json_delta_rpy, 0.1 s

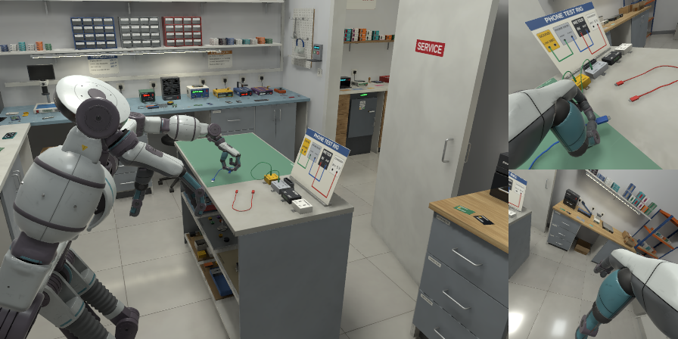R 387 -556 1403, 0 0 -100, 100 0 0, 119, tips 21 -14 152, 30 130 154, 6 130 155. L 612 717 962, -7 -23 -97, -98 21 2, 0, tips 24 -46 133, 28 -65 135, 9 -55 79. Base. Camera 488 -1377 1825, 11 92 -38, 99 -12 0

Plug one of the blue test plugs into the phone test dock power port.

{"left": {"position": {"x": 9.5, "y": -13.2, "z": 12.9}, "rotation": {"roll": 4.6, "pitch": -1.2, "yaw": 1.1}, "index": {"index_x": 0.1, "index_y": 0.9, "index_z": -1.0}}}
